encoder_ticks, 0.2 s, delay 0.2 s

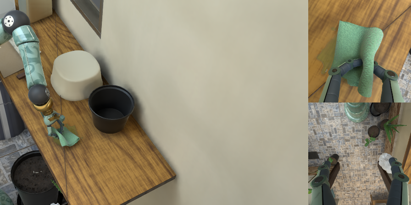R joints 126 5 -81 62 118 -115 -23, 358 31 236, 0 0 -100, 0 100 0, 83, tips 0 -50 96, 0 49 97. L joints -16 133 -6 109 -83 34 -34, 404 380 22, 46 19 -87, 39 -92 0, 0, tips 0 10 95, 0 0 92. Torso joints 564. Camera 1157 64 1156, -48 46 -74, 55 82 16
3484,2102,1129,2752,3389,736,1781,83,0,-50,96,0,49,97,1867,3564,1977,3287,1103,2438,1666,0,0,10,95,0,0,92,564

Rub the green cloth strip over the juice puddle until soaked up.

3483,2102,1130,2753,3389,736,1782,83,0,-49,96,0,49,97,1832,3561,2002,3309,1035,2434,1748,0,0,-9,84,0,17,80,565
